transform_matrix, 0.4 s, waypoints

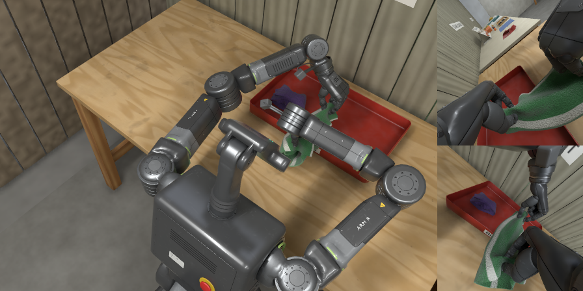R 483 24 937, 0 0 -100, 100 0 0, 4, tips 14 25 124, 18 43 123, 7 45 63, -10 43 56, -22 42 51. L 641 16 938, 0 0 -100, -1 100 0, 3, tips 15 -32 124, 16 -55 125, 7 -45 63, -10 -43 56, -22 -42 51. Base. Camera -290 -293 1968, 46 38 -80, 64 -77 0
right matrix: 0.001 1.000 -0.004 0.483 1.000 -0.001 -0.003 0.024 -0.003 -0.004 -1.000 0.937; gripper: 0.004; thumb: 0.014 0.025 0.124; index: 0.018 0.043 0.123; middle: 0.007 0.045 0.063; ring: -0.010 0.043 0.056; little: -0.022 0.042 0.051
left matrix: -1.000 -0.013 -0.001 0.641 -0.013 1.000 0.001 0.016 0.001 0.001 -1.000 0.938; gripper: 0.003; thumb: 0.015 -0.032 0.124; index: 0.016 -0.055 0.125; middle: 0.007 -0.045 0.063; ring: -0.010 -0.043 0.056; little: -0.022 -0.042 0.051
base: 0.000 0.000 0.000

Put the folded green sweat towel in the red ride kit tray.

right matrix: 0.000 1.000 -0.002 0.480 1.000 0.000 -0.002 0.024 -0.002 -0.002 -1.000 0.938; gripper: 0.000; thumb: 0.018 0.058 0.112; index: 0.023 0.019 0.107; little: -0.022 0.042 0.050
left matrix: -1.000 -0.013 0.001 0.640 -0.013 1.000 0.001 0.016 -0.001 0.001 -1.000 0.939; gripper: 0.000; thumb: 0.019 -0.062 0.111; index: 0.023 -0.026 0.110
base: 0.022 0.000 0.000
